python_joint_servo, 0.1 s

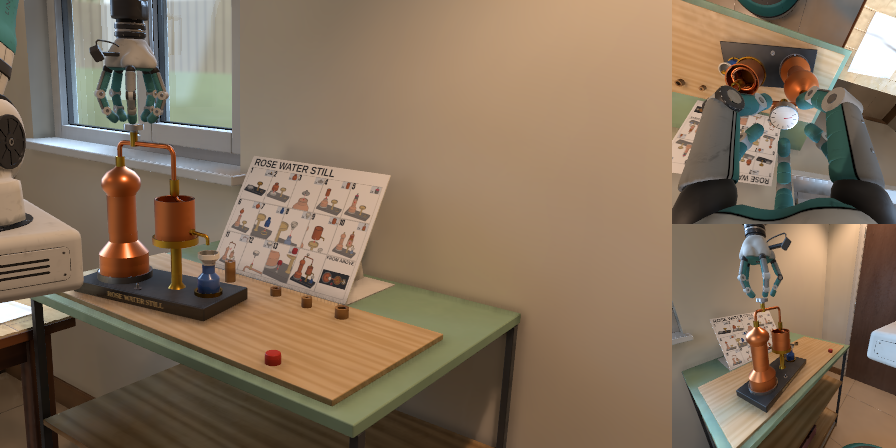R joints -45 16 91 0 73 -20, 436 380 386, 0 0 -100, 42 91 0, 56, tips 0 -36 147, 34 -11 146, 21 29 147, -21 29 147, -34 -11 147. Torso joints 774. Base. Camera -105 -936 492, 62 75 -23, 78 -63 3
arm.servo_j([-0.788, 0.279, 1.588, 0.003, 1.275, -0.347])
arm.gripper.move(0.056)
arm.move_thumb(0.000, -0.036, 0.147)
arm.move_index(0.034, -0.011, 0.146)
arm.move_middle(0.021, 0.029, 0.147)
arm.move_ring(-0.021, 0.029, 0.147)
arm.move_little(-0.034, -0.011, 0.147)
torso.move(0.774)
base.move(0.000, 0.000, 0.000)

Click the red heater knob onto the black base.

arm.servo_j([-0.787, 0.275, 1.584, 0.003, 1.283, -0.348])
arm.gripper.move(0.054)
arm.move_thumb(0.000, -0.035, 0.147)
arm.move_index(0.033, -0.011, 0.146)
arm.move_middle(0.020, 0.027, 0.147)
arm.move_ring(-0.020, 0.027, 0.147)
arm.move_little(-0.032, -0.010, 0.147)
